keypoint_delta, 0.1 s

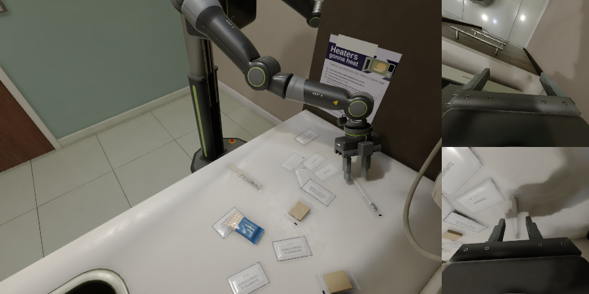R 357 589 451, 7 91 -42, 99 0 17, 44. L 681 526 1129, 0 100 0, 59 0 81, 110. Camera 616, -6 70 71, 100 8 0

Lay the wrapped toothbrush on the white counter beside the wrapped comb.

R502512497504500501495500499 L500500500499500500499500500
